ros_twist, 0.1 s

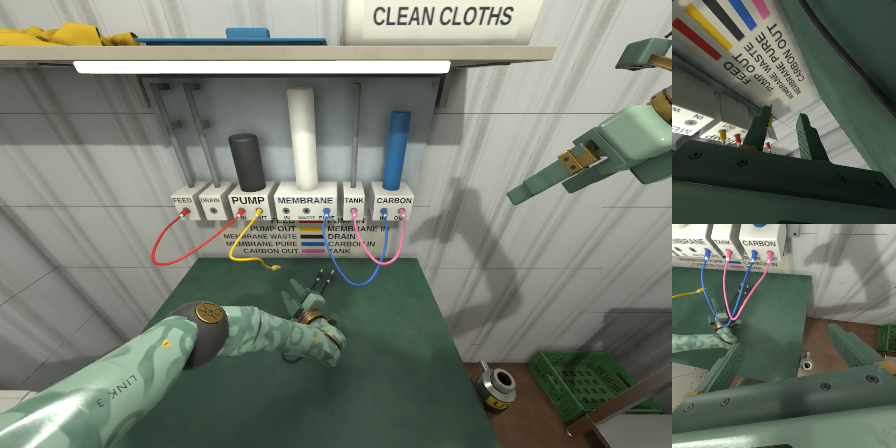R 427 -307 486, 52 20 -83, 34 -94 -1, 110. L 584 138 92, 83 56 -4, -43 60 -68, 35. Base. Head 0 33. Camera 129 -1 619, 84 0 -55, 0 -100 0

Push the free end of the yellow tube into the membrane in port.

right_twist: {linear: {x: 0.000, y: 0.000, z: 0.000}, angular: {x: 0.00, y: 0.00, z: 0.00}}
right_gripper: {position: 0.110}
left_twist: {linear: {x: 0.018, y: -0.015, z: 0.009}, angular: {x: 0.10, y: -0.05, z: -0.01}}
left_gripper: {position: 0.035}
cmd_vel: {linear: {x: 0.000, y: 0.000}, angular: {z: 0.00}}
head: {pan: 0.00, tilt: 0.00}
